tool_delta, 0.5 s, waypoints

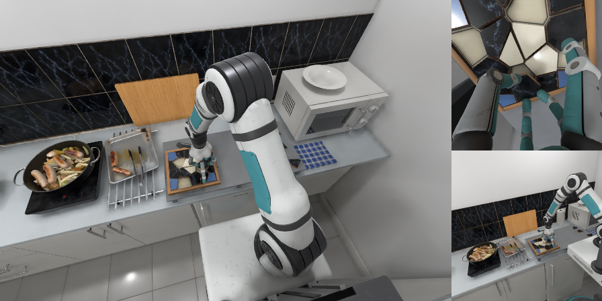R -110 779 491, 0 100 0, 90 -1 44, 42, tips 0 -29 147, 90 -29 145, 17 23 146, -17 24 147, -100 -32 140. Base. Camera 898, 0 81 59, 100 0 0

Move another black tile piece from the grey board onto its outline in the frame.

R499485507501500506485t500507496i500500500m496495498r504494497l500500500 B500500500
